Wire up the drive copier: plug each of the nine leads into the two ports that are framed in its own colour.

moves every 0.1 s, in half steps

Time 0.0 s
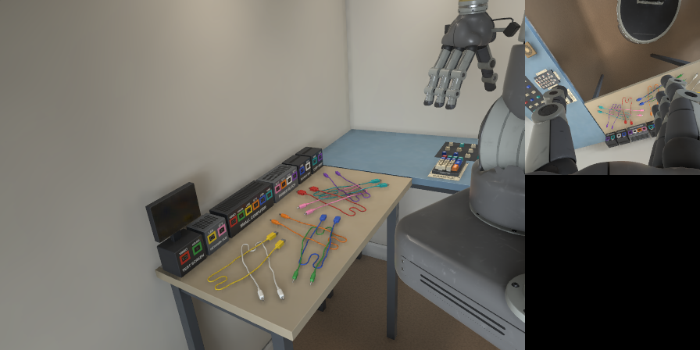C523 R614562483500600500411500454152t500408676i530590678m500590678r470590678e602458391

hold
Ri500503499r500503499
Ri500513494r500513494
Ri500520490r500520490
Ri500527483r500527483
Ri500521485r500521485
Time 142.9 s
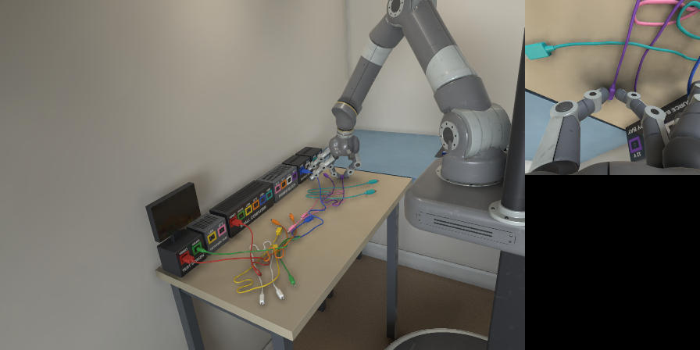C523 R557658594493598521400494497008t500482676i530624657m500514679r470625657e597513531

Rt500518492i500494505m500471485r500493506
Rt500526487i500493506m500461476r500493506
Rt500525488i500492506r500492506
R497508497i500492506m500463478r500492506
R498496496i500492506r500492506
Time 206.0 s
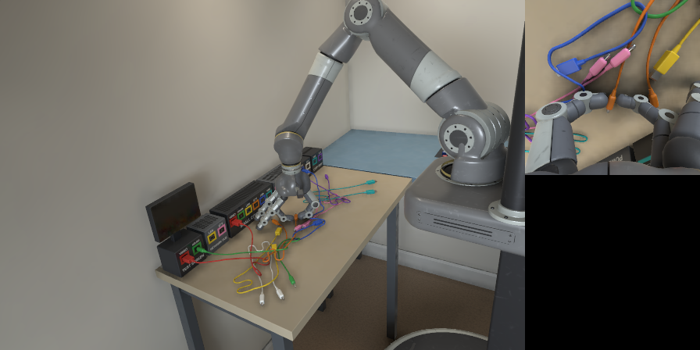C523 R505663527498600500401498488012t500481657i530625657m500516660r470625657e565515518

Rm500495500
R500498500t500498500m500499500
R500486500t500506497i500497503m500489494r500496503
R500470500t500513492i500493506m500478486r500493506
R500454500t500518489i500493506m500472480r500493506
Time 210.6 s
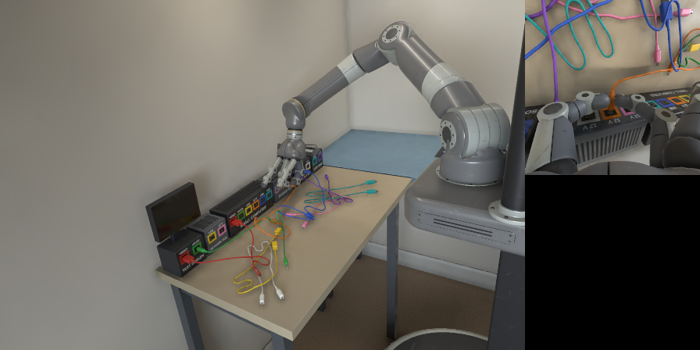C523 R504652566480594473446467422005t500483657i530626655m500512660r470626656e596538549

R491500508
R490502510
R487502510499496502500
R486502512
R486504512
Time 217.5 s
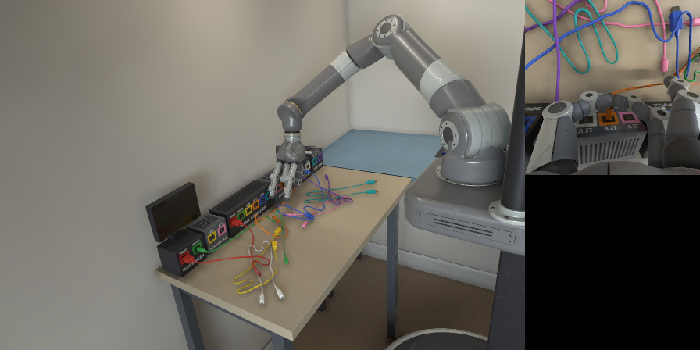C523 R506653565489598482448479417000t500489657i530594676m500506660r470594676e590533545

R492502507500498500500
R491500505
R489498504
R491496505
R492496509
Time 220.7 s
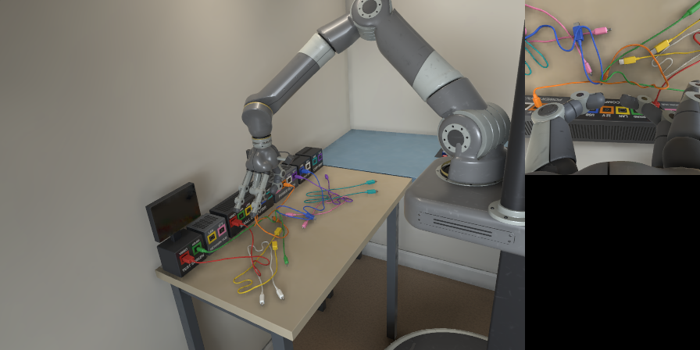C523 R486638524500600500441500420023t500476658i530623659m500522660r470625657e569515521

hold
R494506485498496499500m500501500
R486512466497490500500
R478520444497484503500
R474524427497480503500
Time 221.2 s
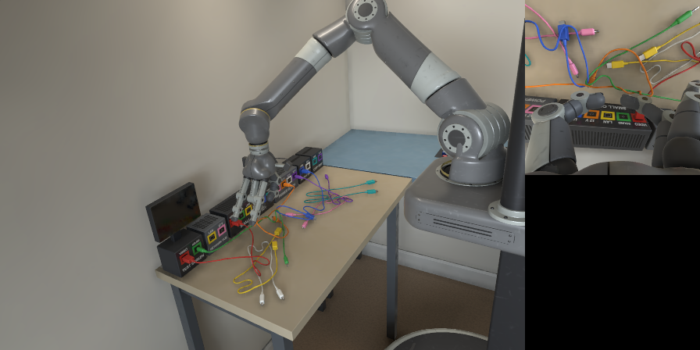C523 R483642515499600498448498414024t500476658i530623659m500523660r470625657e566516520

R472524423496478502500
R472526426496478502500
R478526441497482503500
R487526459497488503500
R494530479497494500500
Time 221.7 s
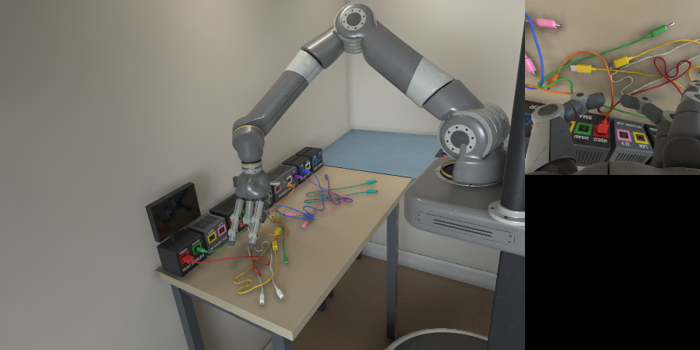C523 R477649499498600495463495407024t500476658i530623659m500523660r470625657e557521518

R498534493
R500536500e488522511
R500534500e488520511
R500532500e489518507
R500528500
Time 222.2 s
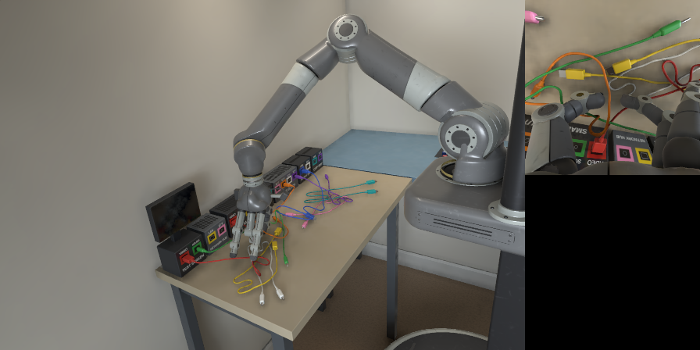C523 R477659498499600495463495407024t500476658i530623659m500523660r470625657e553527520

R500516500
hold
Ri500503497
hold
hold
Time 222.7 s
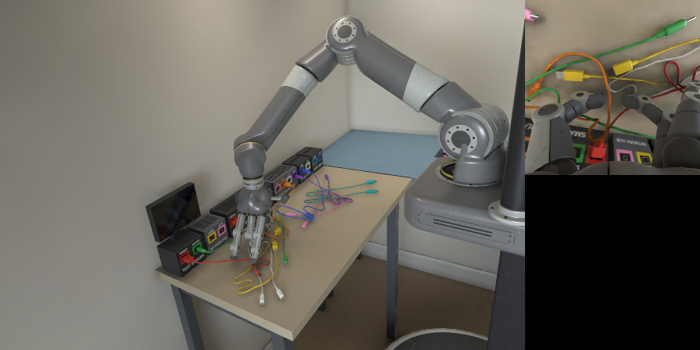C523 R477660498498600495463495407024t500476658i530622659m500523660r470625657e552528520

Rt500505500i500502498m500495500
hold
Rm500495500
Rt500503500m500495500
Rt500503500m500495500
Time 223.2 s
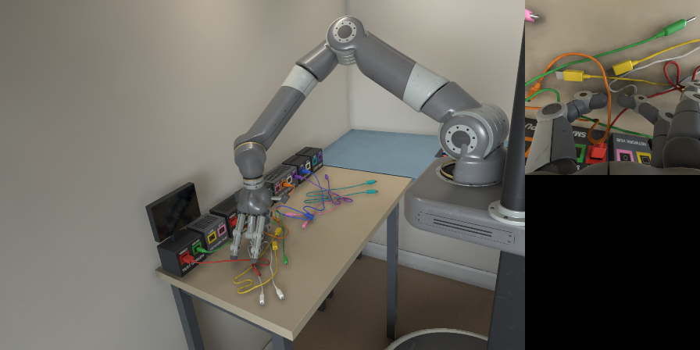C523 R477660498498600495463495407012t500481658i530622660m500516660r470625657e552528520

Rt500503500m500495500
Rt500504500m500495500
Rt500504500m500495500
Rt500504500m500495500
R503498500t500504500m500495500
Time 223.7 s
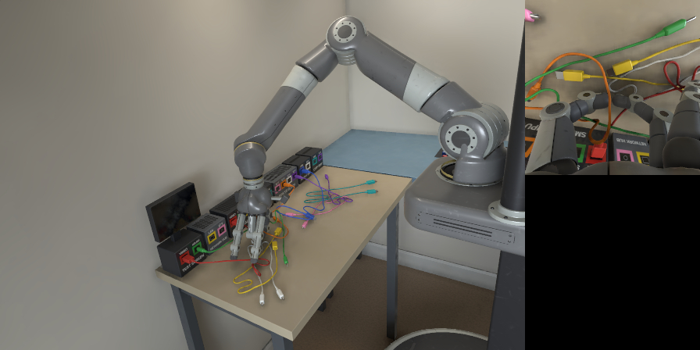C523 R477660498498600495463495407000t500486658i530622660m500509660r470625657e552528520

R514494498500502500500t500504500m500495500
R527488496500506500500t500505500m500495500
R536484493500508500500t500505499
R543486491500508500500t500506499m500495499
R544492490500510500500
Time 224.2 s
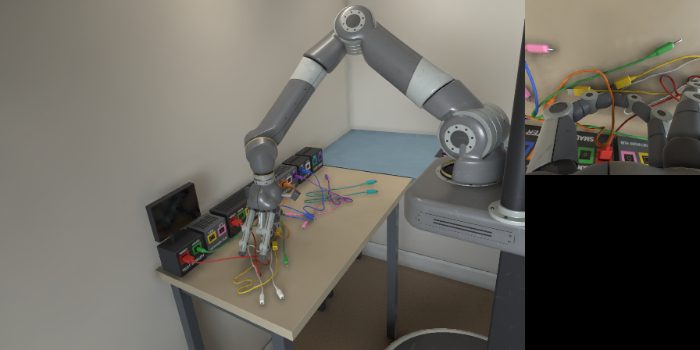C523 R486657497498600495457495410000t500489660i530622660m500508662r470625657e557522519

R544498487500514500500t500506498m500495498
R544504487500514500500t500503497m500495496r500499500
R544504487500514500500t500504496i500501499m500491494r500496504
R544504487498514499500t500506495i500496503m500488493r500493506
R544506484498512499500i500493506r500492506
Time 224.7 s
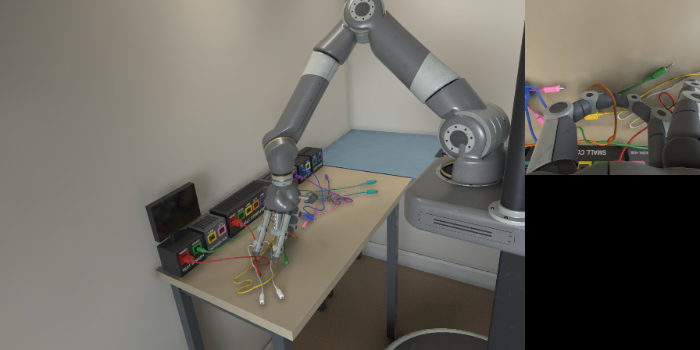C523 R498658493497600495445494416000t500489659i530617664m500507661r470619662e562515516

R543506485500514500500i500493506r500490508
R540506486500514500500i500495504r500494504
R536506488500514500500i500495503r500497502
R532510489501514498500i500497502r500499501
R532510489501514498500i500497502e502494494
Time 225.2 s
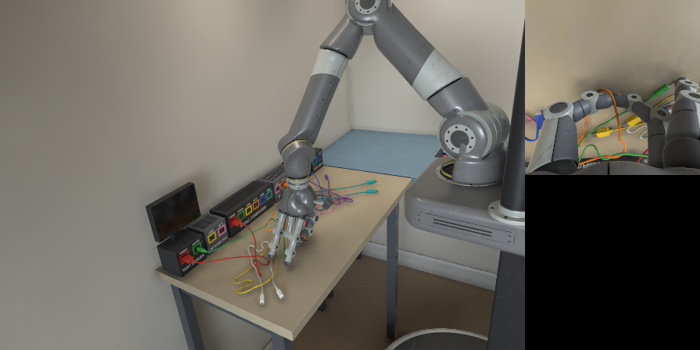C523 R508660489496600497434495425000t500489659i530609669m500507661r470607671e564510511

R532510489498514499500i500495503e504494495
R528510491497512500500i500497502e500492487
R525508492500510500500i500498501e498492486
R515504494i500498501e498496493
R507502498500502500500r500499500e498500499
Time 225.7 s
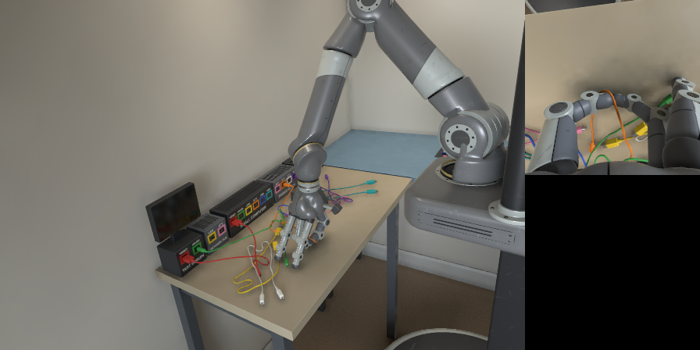C523 R514662487496600496428494431000t500489659i530604672m500507661r470609670e565508509

R503502500i500498501
Ri500497501r500498501
Rr500493504
R503500500i500496502
R510500488i500495503
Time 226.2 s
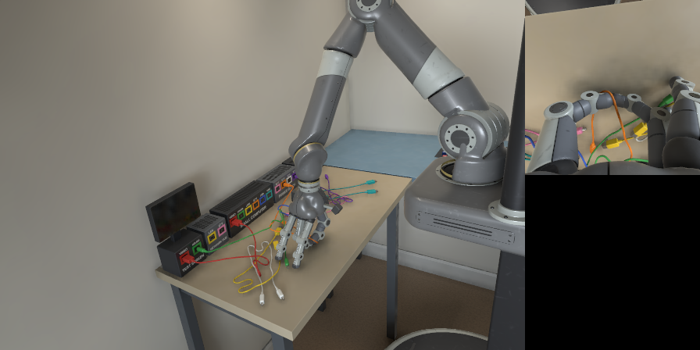C523 R514662487496600496428494431000t500489659i530601674m500507661r470606671e565508509

R519498474i500495502r500494504
R523498465500500500500r500494503
R524498463r500496502
R524500463i500497501
R524500463500498500500r500496502
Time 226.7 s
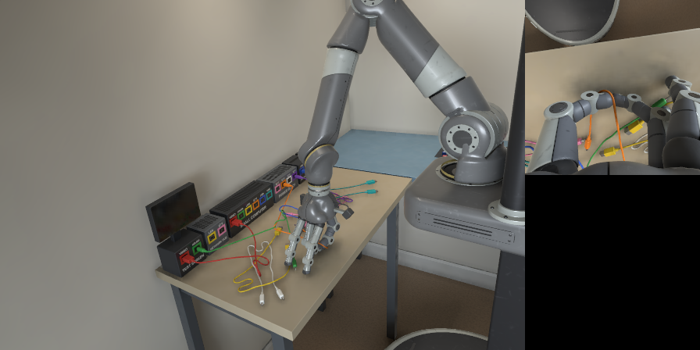C523 R520661478495600495427493432000t500490658i530596676m500507661r470601674e565505503

R524502463
R524504463
R522504466
R518504471
R514504483
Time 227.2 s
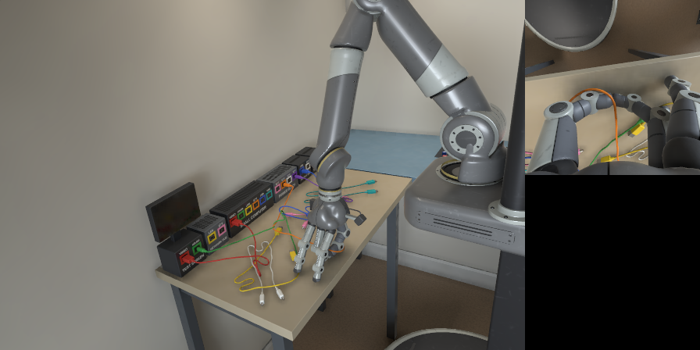C523 R525662470494600495427492432000t500489658i530595676m500507661r470601674e563502495

R506504492
Rr500496502
hold
hold
Rt500504497i500503499m500492495r500499500
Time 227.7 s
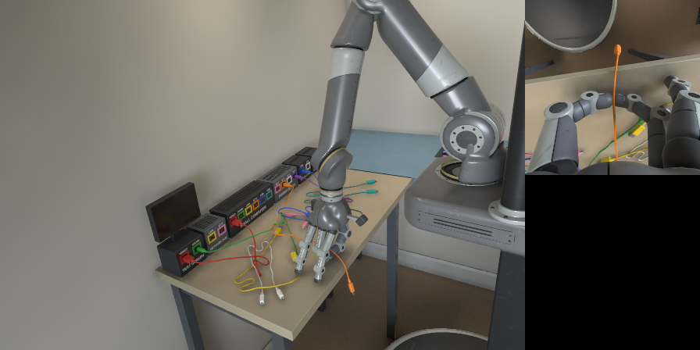C523 R525662469494600495427492432000t500489658i530595676m500507661r470601674e563502494

Rt500497498i500513494m500502497r500511493
Rt500489499i500517490m500512498r500516490
Rt500488500i500523484m500514499r500516489
Ri500516489r500515489
Ri500512491r500510492
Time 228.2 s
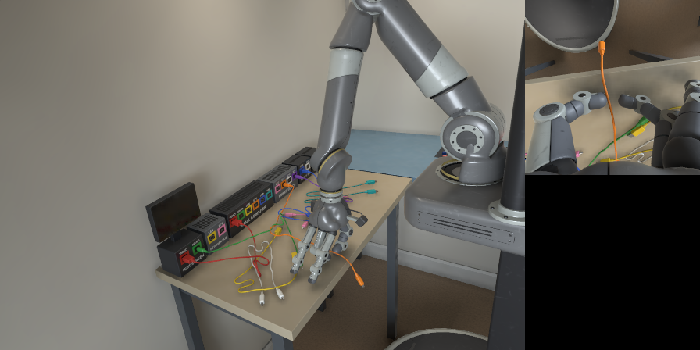C523 R526662469495600495428493431019t500478658i530622660m500520660r470622659e562502494

hold
hold
R500490500i500502498
R500478500i500503497
R498472506r500502498
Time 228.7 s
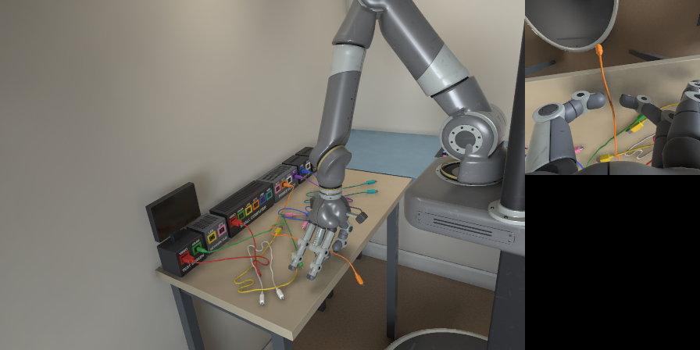C523 R525659469495600496428493431022t500476658i530622659m500521660r470623658e565501495

R494470513500502500500
R490476525501504498500
R486486537503504497500
R482494542501504496500
R480494543501504498500
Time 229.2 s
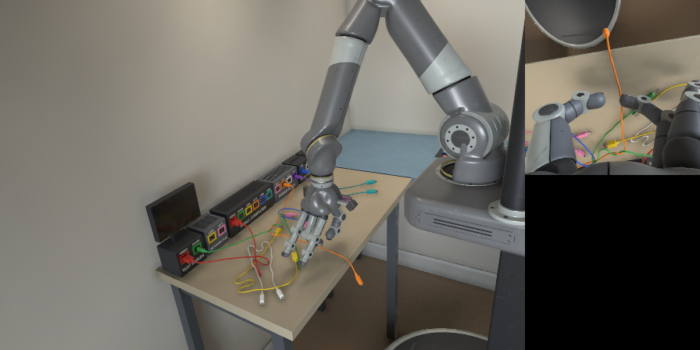C523 R522654478497600497425495433022t500476658i530622659m500521660r470623659e571500500

R482492545501504498500
R482492545503504497500
R479494545503504497500
R479494545503504497500
R483492540504504498500
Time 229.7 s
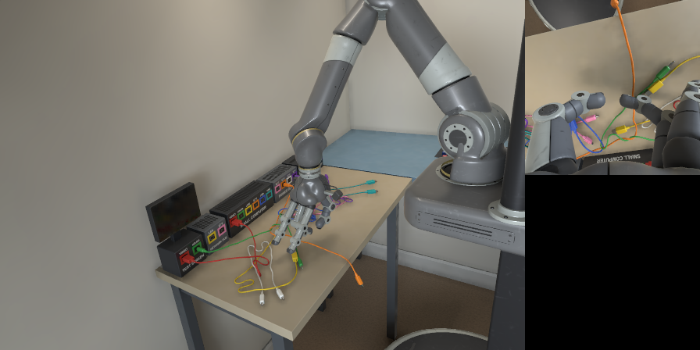C523 R516652491499600499423499436022t500476658i530622659m500521660r470623659e573502506

R487494536504504498500e504508514
R491496524e503508513
hold
hold
hold
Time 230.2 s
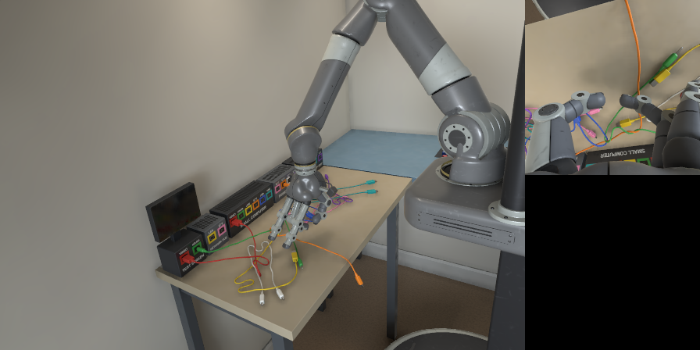C523 R515651495500600500422500437022t500476658i530622659m500521660r470623659e573503508

hold
R501500498t500501500i500503498r500502498
R513496490i500504497m500499500r500503497
R529494477i500502498
R544492455500498500500
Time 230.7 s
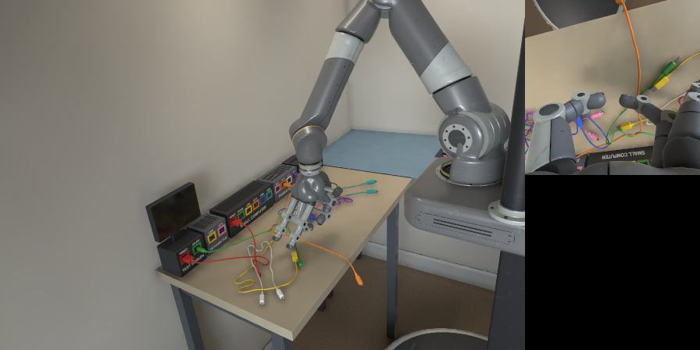C523 R519650491500600500422500437020t500477658i530624657m500521660r470622659e575502506

R549490436499494502500
R544494423497488503500i500502498
R534498417496482502500
R523502426497484500500
R517508444497488500500
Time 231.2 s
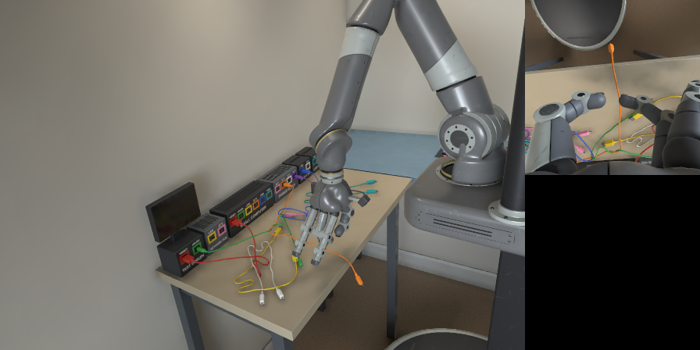C523 R529650471498600499430498428020t500477658i530623659m500521660r470622659e576496495

R510524465497492500500
R505540484
R502544494
R501540498
R500532500
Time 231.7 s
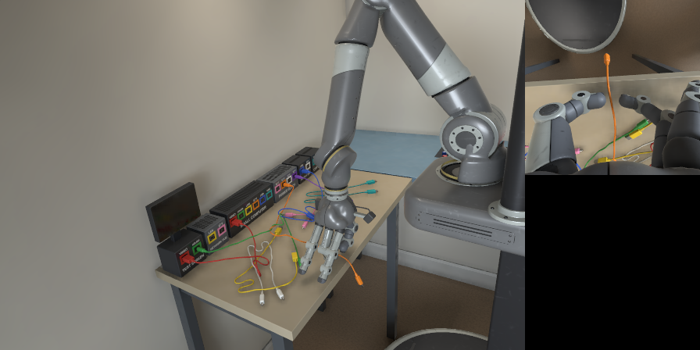C523 R530660467498600497432497427020t500477658i530623659m500521660r470622659e566500493

R499524502
R499514502
hold
R500498500
hold
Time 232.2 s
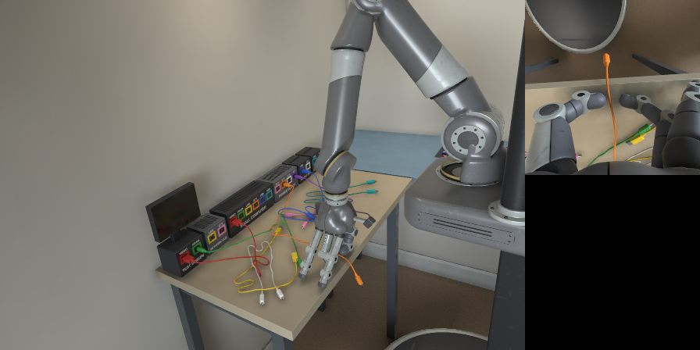C523 R530663467498600497432497427020t500477658i530623659m500521660r470622659e562502492

Rt500504500i500502498m500496500r500502498
Rt500505500m500495500
hold
Rt500504500m500495500
Rt500503500m500495500
